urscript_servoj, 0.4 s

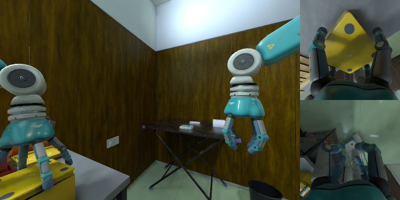R joints 116 60 -118 101 -62 62 39, 475 -245 123, -2 4 -100, -99 -15 1, 36, tips 0 -25 123, 25 0 123, 0 25 123, -25 0 123. L joints 95 71 -100 112 -72 63 24, 421 257 72, -8 -15 -99, 88 -47 0, 126, tips 0 71 123, 72 0 123, 0 -71 124, -72 0 124. Torso joints 379. Base. Head 0 0. Camera 168 0 243, 100 0 0, 0 -100 0
servoj([2.0174, 1.0491, -2.0559, 1.7551, -1.0737, 1.0754, 0.6790]) # right
rq_move(182) # right
set_thumb([0.000, -0.025, 0.123]) # right
set_index([0.025, 0.000, 0.123]) # right
set_middle([0.000, 0.025, 0.123]) # right
set_ring([-0.025, 0.000, 0.123]) # right
servoj([1.6594, 1.2388, -1.7368, 1.9468, -1.2640, 1.1058, 0.4158]) # left
rq_move(0) # left
set_thumb([0.000, 0.071, 0.123]) # left
set_index([0.072, 0.000, 0.123]) # left
set_middle([0.000, -0.071, 0.124]) # left
set_ring([-0.072, 0.000, 0.124]) # left
set_torso([0.379])
set_base([0.000, 0.000, 0.0000])
set_head([0.0011, 0.0016])

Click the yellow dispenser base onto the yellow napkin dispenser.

set_middle([0.000, 0.024, 0.123]) # right
servoj([1.6738, 1.2524, -1.7137, 1.9329, -1.2151, 1.1399, 0.3827]) # left
set_thumb([0.000, 0.072, 0.123]) # left
set_middle([0.000, -0.073, 0.123]) # left
set_base([0.000, 0.000, 0.0002])
